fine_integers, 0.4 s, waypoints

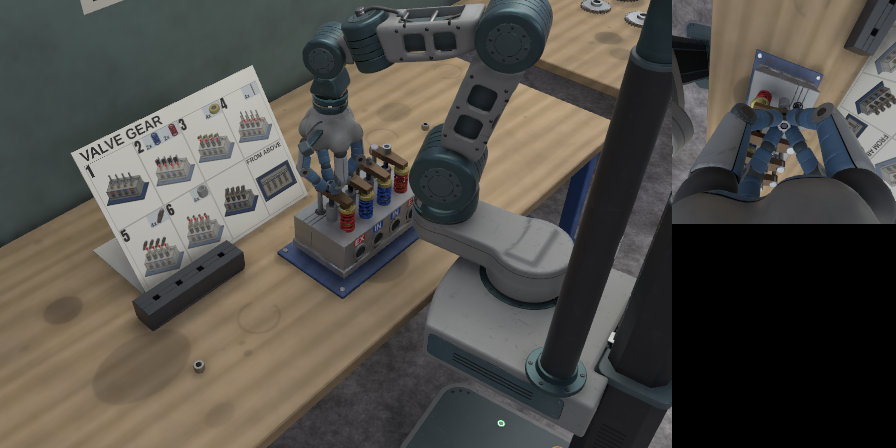R 428 57 191, 0 0 -100, 83 -56 0, 12, tips 0 -16 157, 17 0 157, 0 16 157, -16 0 158. Base. Camera -172 883 996, 43 -61 -67, -82 -58 -1
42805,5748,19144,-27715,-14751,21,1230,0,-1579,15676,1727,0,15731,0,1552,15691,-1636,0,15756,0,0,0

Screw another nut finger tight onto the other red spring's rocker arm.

42809,5750,19214,-30465,-7556,21,0,0,-917,15308,271,0,14987,0,325,15083,-252,0,15026,-2,-2,-2
